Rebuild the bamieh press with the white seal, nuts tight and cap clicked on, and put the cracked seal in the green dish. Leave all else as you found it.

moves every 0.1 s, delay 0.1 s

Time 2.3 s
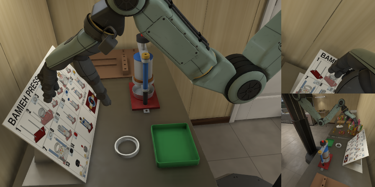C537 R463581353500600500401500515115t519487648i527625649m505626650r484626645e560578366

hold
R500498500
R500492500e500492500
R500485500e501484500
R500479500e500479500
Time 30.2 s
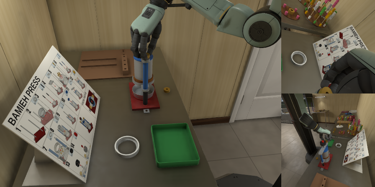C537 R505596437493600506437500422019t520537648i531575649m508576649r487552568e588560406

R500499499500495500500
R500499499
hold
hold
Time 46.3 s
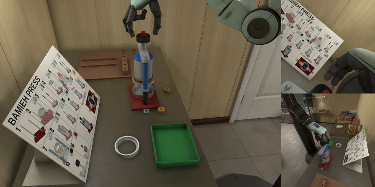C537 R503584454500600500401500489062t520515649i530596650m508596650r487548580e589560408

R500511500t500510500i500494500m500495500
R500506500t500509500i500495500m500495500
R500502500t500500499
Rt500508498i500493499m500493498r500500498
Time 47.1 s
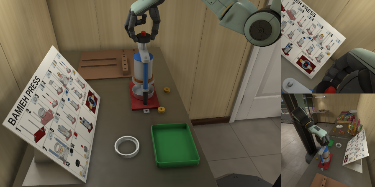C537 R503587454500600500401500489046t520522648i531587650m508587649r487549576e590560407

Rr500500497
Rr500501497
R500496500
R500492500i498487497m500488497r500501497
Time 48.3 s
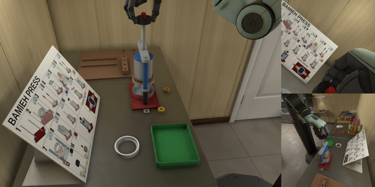C537 R503567454500600500401500489046t520522648i531587650m508586650r487551568e585556413

R497476499
R491480498
R481486498
R474492497
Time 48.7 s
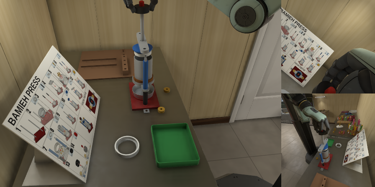C537 R500559454500600500401500489046t520522648i531587650m508586650r487551568e581554415

R470498495
R471502492
R476506485
R481511479
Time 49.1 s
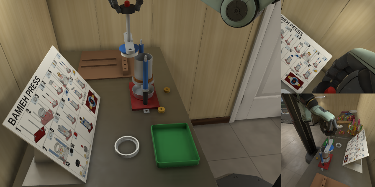C537 R486560450501600499401501488046t520522648i531587650m508586650r487551568e573549415

R487517473
R491523470
R493529471
R494534474
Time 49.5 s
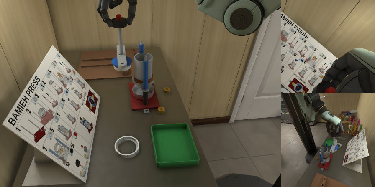C537 R481569439500600500401500489046t520522648i531587650m508586650r487551568e574552409

R495536477
R495537479
R495539481
R496539482
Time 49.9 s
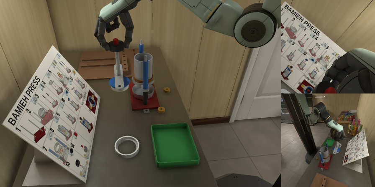C537 R478589429501600500401500489046t520522648i531587650m508586650r487551568e580558399

R496537483
R497534486
R498530489
R499525493
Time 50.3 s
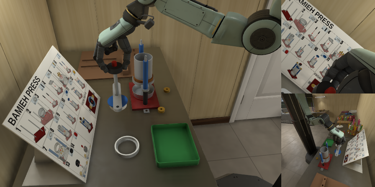C537 R477604423501600500401501489046t520522648i531587650m508586650r487551568e583560396

R499518497
R500513499
R500510500
R501507500
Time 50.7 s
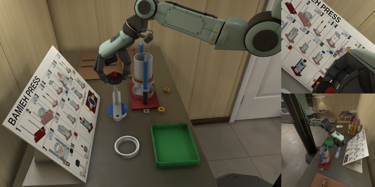C537 R476613421500600500401500489046t520522648i531587650m508586650r487551568e584561394

R501503500
hold
hold
hold
R500500500t501513498i499493499m500494498
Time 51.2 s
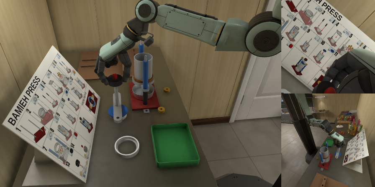C537 R476614421500600500401500489045t520522648i531587650m508586650r487551568e584561394

Rt500501500i500500501m500499500
Rt500499500i500501500m500501500
hold
Rt500500499i500501499m500501500
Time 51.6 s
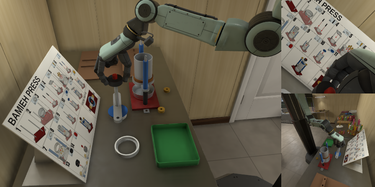C537 R476614421500600500401500489049t520520649i531588650m508588650r487551568e584561394

Rt500499500m500501500
R500496499t500496500i500505500m500505500r500500501
R500489499t500492500i500509500m500510499r500498506
R499480500t500491500i500511500m500512499r500499506
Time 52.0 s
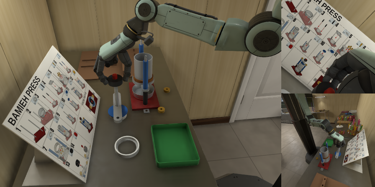C537 R476612421500600500401500489058t520516648i531593650m508593650r487551569e584561394

R499475500t500490500i500512500m500512500r500499506
R504477501t500490500i500511500m500511500r500499506
R512483501t500489500i500511500m500511500r500499505
R524491502t500489500i500511500m500511500r500499504
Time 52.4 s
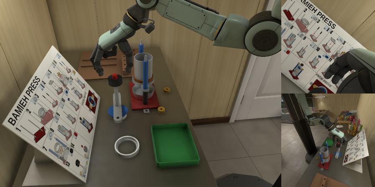C537 R478602421500600500401500489085t519504648i531607650m508608650r487549577e585561394

R534498503t500489500i500511500m500511500
R537499510t500489500i500511500m500511500
R535498519t500493500r500500501
R529496532t500497500
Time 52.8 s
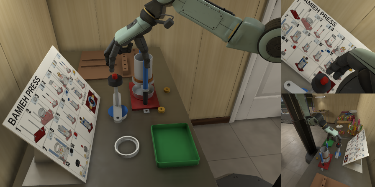C537 R494601426499600500401499489112t519490648i531621650m508621650r487549579e596565392

R521494543
R514493548
R509494547
R508498540
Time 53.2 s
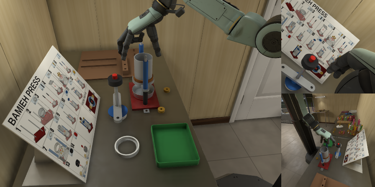C537 R501598446499600499401499488113t519490648i531622650m508622650r487549580e594563400

R507504531
R504510517
R501513506
R499508500501501500500
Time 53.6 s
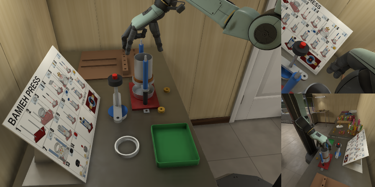C537 R503601454500600499401500488113t519490648i531622650m508622650r487549580e593562405

R500503499
hold
hold
R500503500t500502500i500498500m500498500
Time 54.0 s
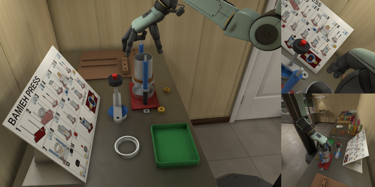C537 R503603454500600500401500489113t519490648i531622650m508622650r487549580e593562404

R499508500t500506500i500495500m500494500
R499513500t500509500i500492500m500491500
R500516500t500510500i500490500m500489500
R500516500t500511500i500489500m500489500
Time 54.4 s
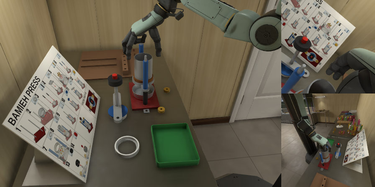C537 R503608454500600500401500489095t520499649i531613650m508613650r487549580e594562404

R501514500t500511500i500489500m500489500
R500510500t500511500i500489500m500489500
R500505500t500511500i500489500m500489500
Rt500504500i500499500m500498500
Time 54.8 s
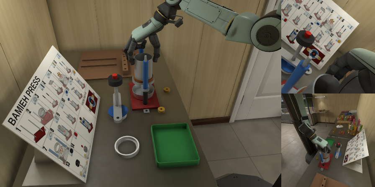C537 R503612455500600500401500489073t520510649i531601650m508601650r487549580e594562403

Rt501517499i499494500m500494499r500500497
Rt502532496i498487499m500488498r500500496
Rt503538493i498482498m500483496
Rr500500497
